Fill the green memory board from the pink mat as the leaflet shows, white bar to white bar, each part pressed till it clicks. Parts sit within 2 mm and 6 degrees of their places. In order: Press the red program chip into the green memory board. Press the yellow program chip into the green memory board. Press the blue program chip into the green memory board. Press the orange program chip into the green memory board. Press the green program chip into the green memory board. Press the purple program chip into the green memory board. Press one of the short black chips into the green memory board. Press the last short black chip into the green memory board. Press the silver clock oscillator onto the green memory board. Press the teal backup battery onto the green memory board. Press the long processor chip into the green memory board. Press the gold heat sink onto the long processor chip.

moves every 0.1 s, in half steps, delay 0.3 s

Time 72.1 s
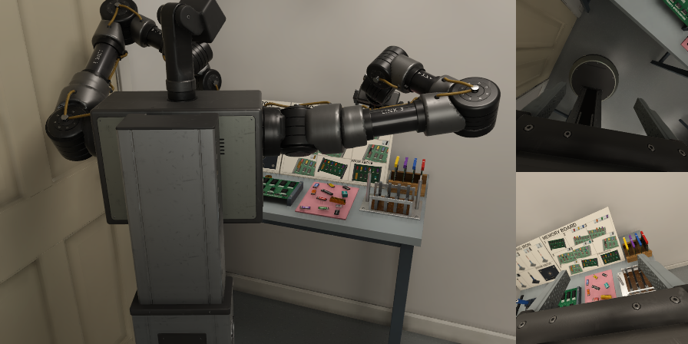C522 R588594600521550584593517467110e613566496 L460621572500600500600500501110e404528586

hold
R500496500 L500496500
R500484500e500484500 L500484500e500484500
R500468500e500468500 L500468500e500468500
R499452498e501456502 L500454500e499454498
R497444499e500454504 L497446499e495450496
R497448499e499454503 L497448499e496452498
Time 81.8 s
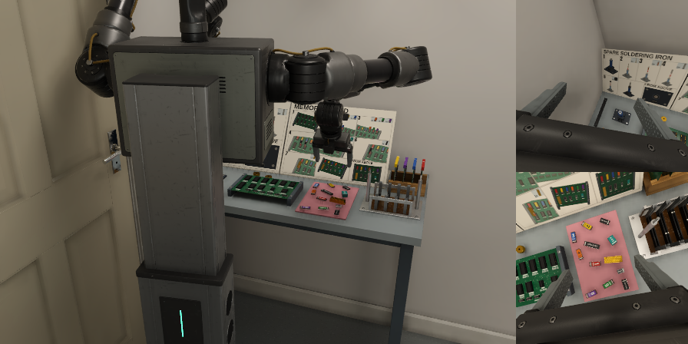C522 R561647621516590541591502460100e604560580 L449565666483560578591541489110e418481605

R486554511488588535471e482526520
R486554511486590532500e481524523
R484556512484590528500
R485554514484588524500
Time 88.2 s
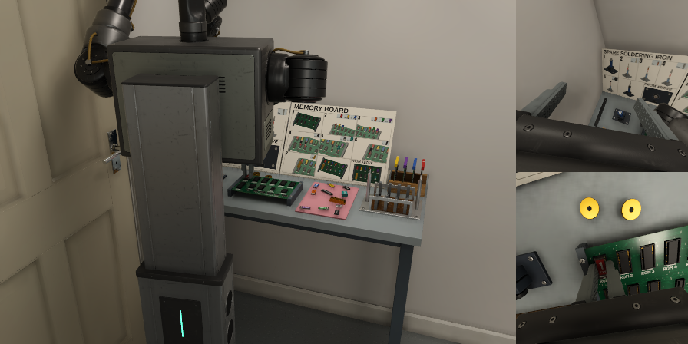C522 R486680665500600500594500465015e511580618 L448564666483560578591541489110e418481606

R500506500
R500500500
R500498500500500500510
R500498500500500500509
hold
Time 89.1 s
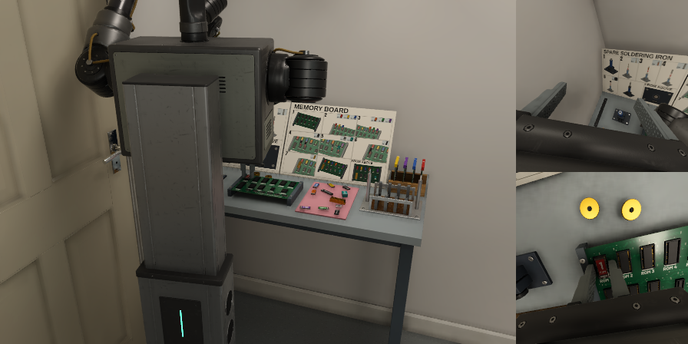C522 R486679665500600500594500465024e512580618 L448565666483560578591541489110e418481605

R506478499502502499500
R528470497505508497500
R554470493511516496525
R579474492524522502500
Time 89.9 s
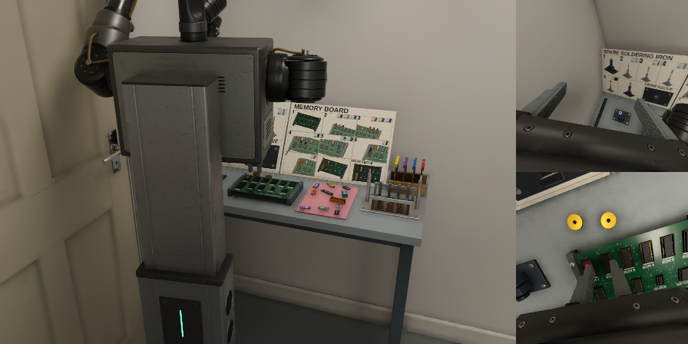C522 R495673664503600509590502456033e531573620 L448565666483560578591541489110e418481605

R634496483528538504500
R636502486506542487500e553496471
R642510488484548470500e489490509
R635512492474550460500e448498531
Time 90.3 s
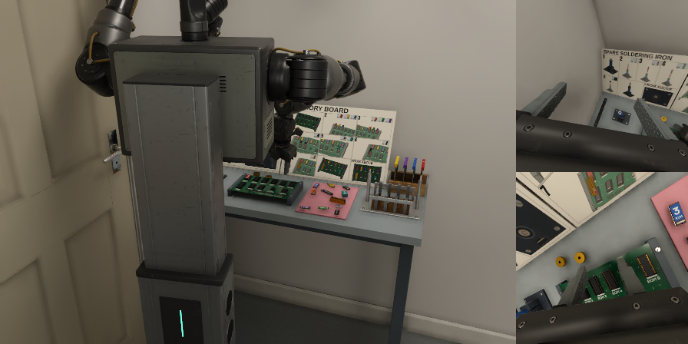C522 R520670662500591541576527441049e568575610 L449565666483560578591541489110e418481606

R625514491475548459500e438510532
R602518488485540467500
R578520491496528477500
R551520493501516486500
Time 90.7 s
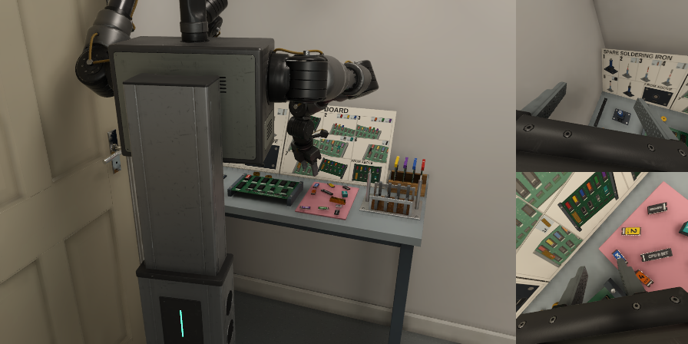C522 R549671660527590534557513419049e572574608 L449565666483560578591541489110e418481605

R527518495502508492500
R509510499
hold
hold
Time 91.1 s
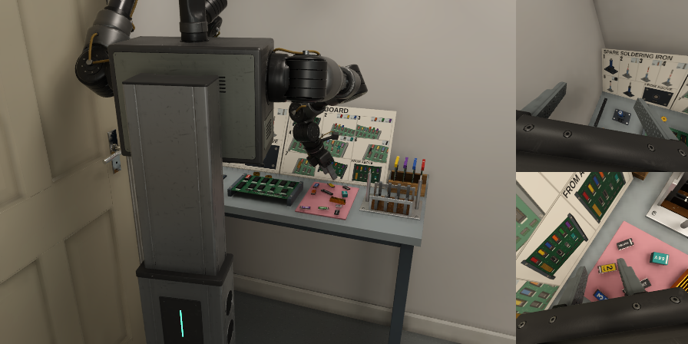C522 R566676658548585520539500408049e566578610 L449565666483560578591541489110e418481605

hold
R501512497
R500524496
R500530496
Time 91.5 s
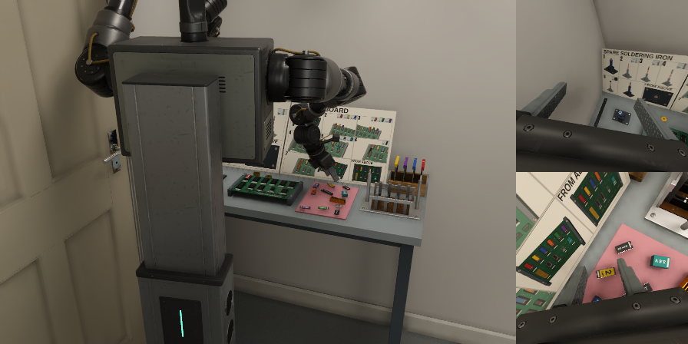C522 R567677658550584520538500408049e565579610 L448565666483560578591541489110e418481605

R500524500
R498518501
R498510501
R500504500
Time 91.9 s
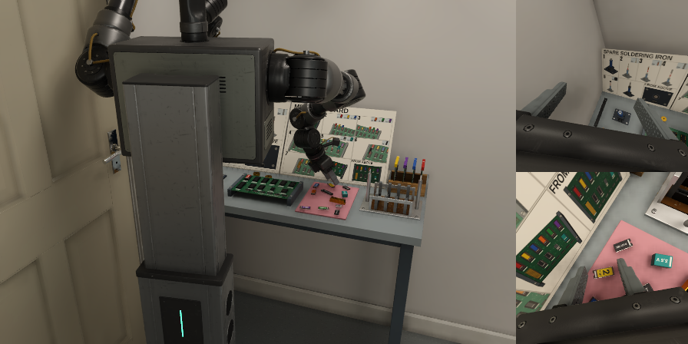C522 R567681657550585520538500408049e564582610 L449565666483560578591541489110e418481605

hold
hold
R498500501501500502460
R498500501500500500460
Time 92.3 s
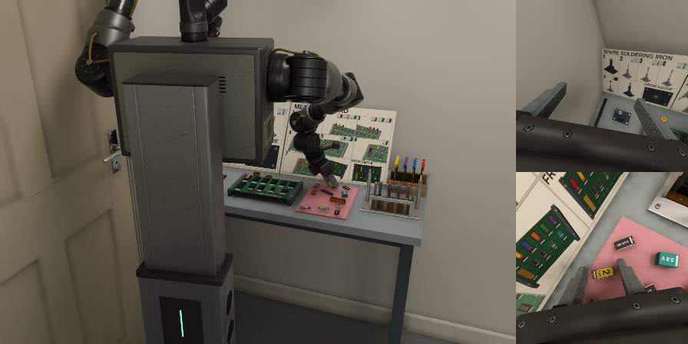C522 R567683657550584520538500408049e563584610 L448565666483560578591541489110e418481605

R500498500500500500460
R499498498500500500460
R500500500500500500490
R500500500500500500490
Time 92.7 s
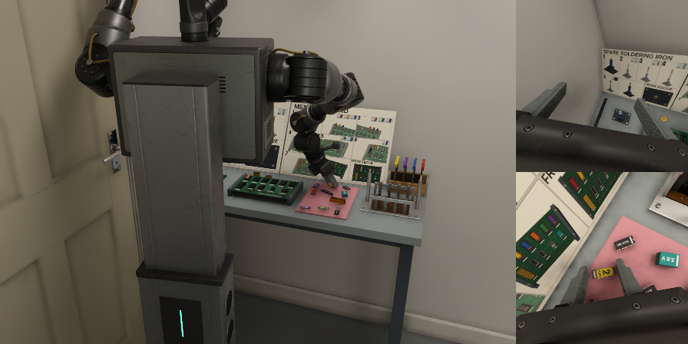C522 R567684657549585520538500408038e564584609 L449565666483560578591541489110e418481605

R500500500500500500490
hold
hold
hold
hold
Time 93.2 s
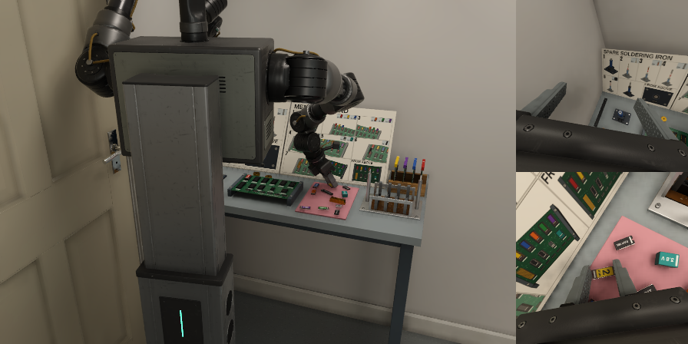C522 R567683657549585520538500408035e564584609 L448565666483560578591541489110e418481605

R497488499
R493476500498494501500
R476466503491478505500
R454466502485460509500
R429466505486438511500
R411472507490418511500e528450497
R400478508499406505500
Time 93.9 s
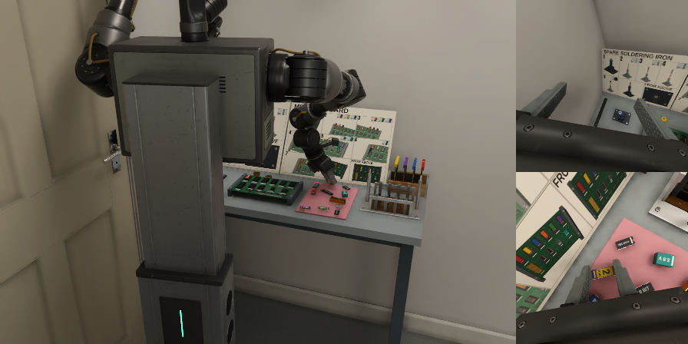C522 R565680657547586522544498410035e566581610 L449565666483560578591541489110e418481605

R396482506505402504500
R392486506507402500500
R393488508504402500500e517498490
R391492509500400500500
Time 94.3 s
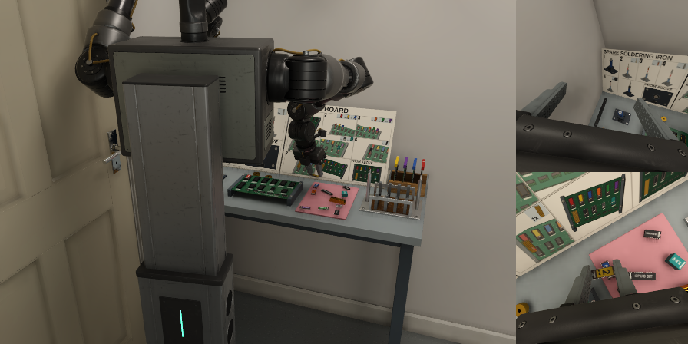C522 R548674659527590535584496445035e570571609 L448565666483560578591541489110e418481605

R393498508494400501500
R394500510490400503500e474494515
R396502509488402507500e463506520
R403504509494410510500e461514516
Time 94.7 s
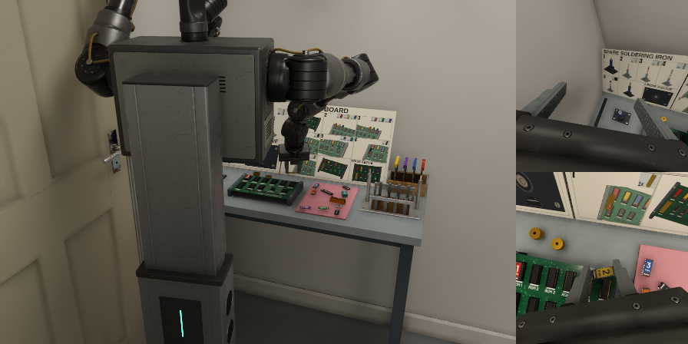C522 R526671660498589545599497512035e573569608 L449565666483560578591541489110e418481606

R414508507503420512500e458518516
R431512506510434513500e463520513
R446518504512450512500e470526508
R466516502512470509500e483522503
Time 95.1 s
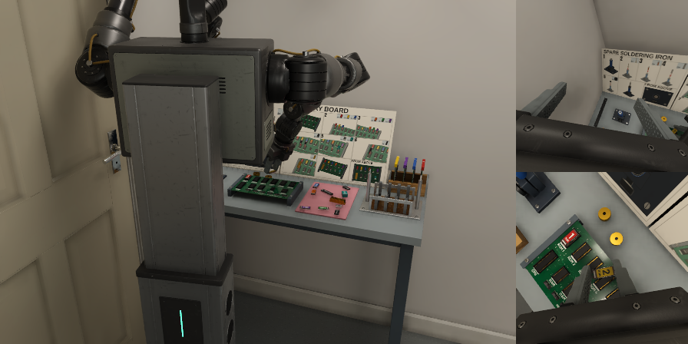C522 R505672662468591528570503572035e566570612 L448565666483560578591541489110e418481605

R479516501508484505500
R493510500504494502500
hold
hold
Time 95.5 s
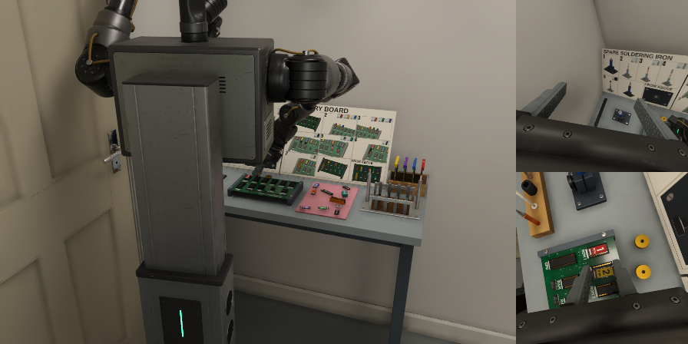C522 R493675663452586519538501592035e560574614 L448565666483560578591541489110e418481605

hold
R500502500
R500506500
R500510500
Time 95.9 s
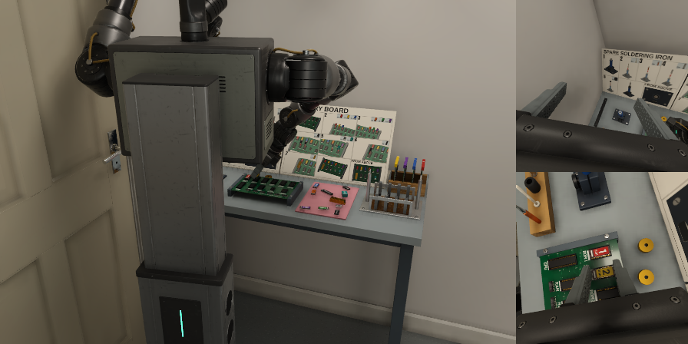C522 R492676663451585519536500593035e559575614 L449565666483560578591541489110e418481606

R500510500
R500508500
R500508500
R500510500
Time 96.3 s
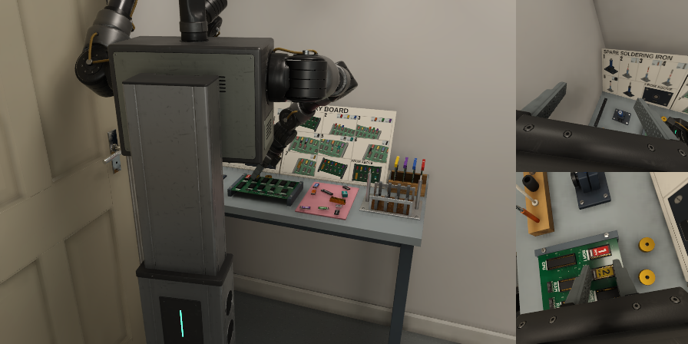C522 R492677663451585519536500593035e559576614 L448565666483560578591541489110e418481606

R502516499
R502522499
R502526499
Re497522495
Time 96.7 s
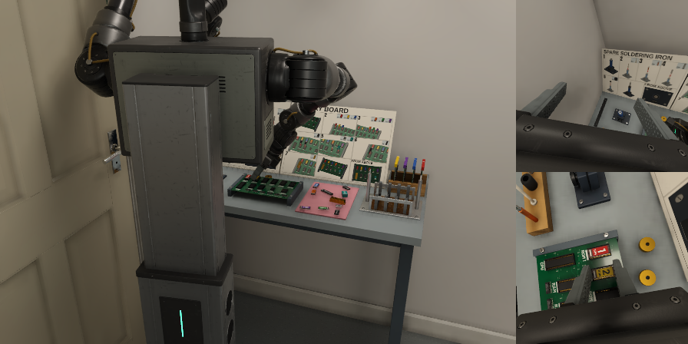C522 R492678663451585519536499593035e558577614 L448564666483560578591541489110e418481606

hold
hold
hold
R500514500
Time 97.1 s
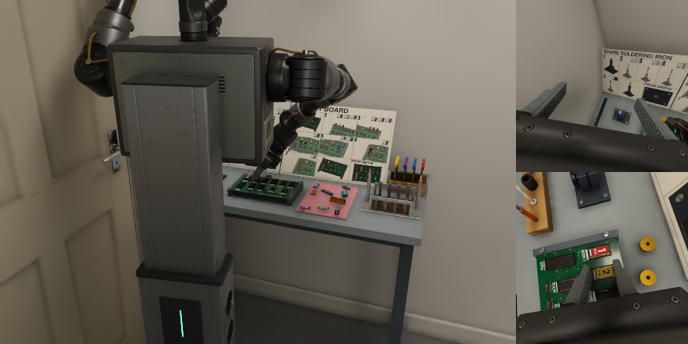C522 R492678663450584520536499593035e558579613 L448564665483560578591541489110e418481606

R502506499
R502500499
R500498500499498498510
R500498500499498498509
hold
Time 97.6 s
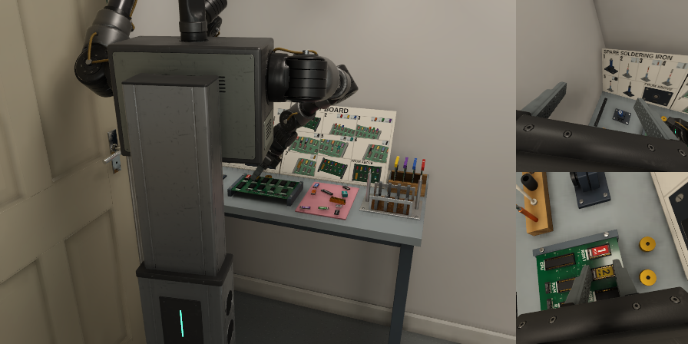C522 R492678663450584519536500593035e559579613 L448565666483560578591541489110e418481606

R499500498
hold
hold
R502490499
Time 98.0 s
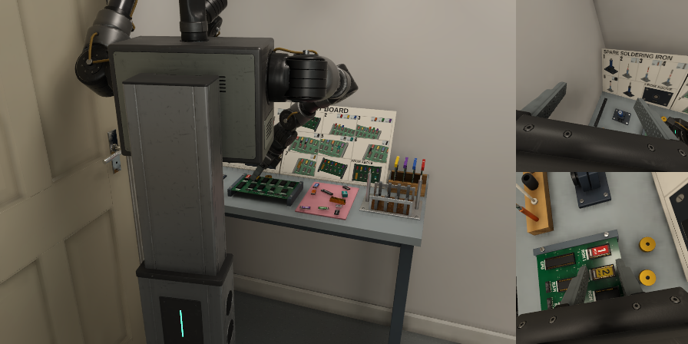C522 R493678663450585519535500594044e559578613 L448565666483560578591541489110e418481606

R506478499502502499500
R524468497503504493500
R544466495506506487504
R561470494516508472500e535462493
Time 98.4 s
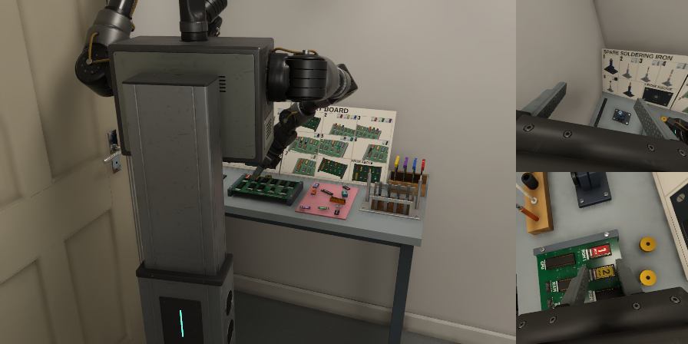C522 R493678663451585518535500594044e559578613 L448565666483560578591541489110e418481606

R569480491522512459500e523466496
R574488491526516450500
R577492492528516449500e496482505
R583498490523514461500e516500492
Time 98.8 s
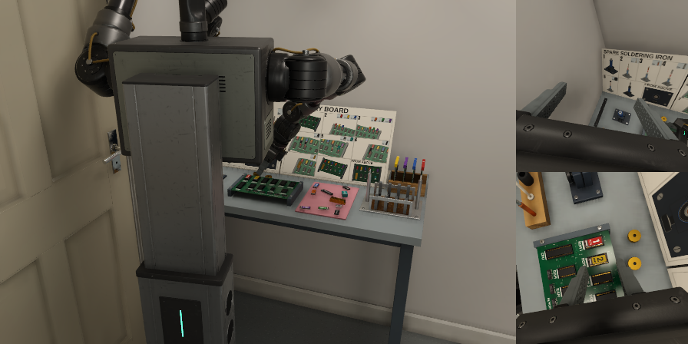C522 R500671662460588525538491592048e565571612 L448565666483560578591541489110e418481606

R593502491511510479500e548504476
R606510490492502514500e596504443
R607514488476494545500e621506418
R601514489472490559500e605516419
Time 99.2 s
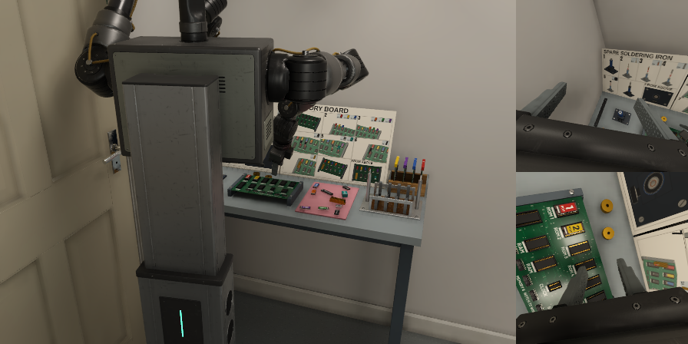C522 R516669660493590544540462584048e567567612 L448565666483560578591541489110e418481605

R587516490474488558500e566528439
R568518492481492542500
R551520495489496525500
R528520497
